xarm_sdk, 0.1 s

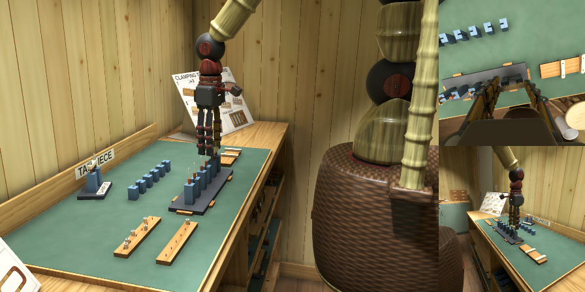R 499 59 116, 0 0 -100, -1 -100 0, 60. Camera 16 1031 444, 41 -87 -29, -90 -43 0
arm.set_servo_cartesian([499.5, 58.5, 115.6, 179.9, 0.3, -0.3])
arm.set_gripper_position(386)

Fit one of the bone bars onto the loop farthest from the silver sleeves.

arm.set_servo_cartesian([499.7, 58.4, 114.0, 180.0, -0.2, 0.2])
arm.set_gripper_position(464)
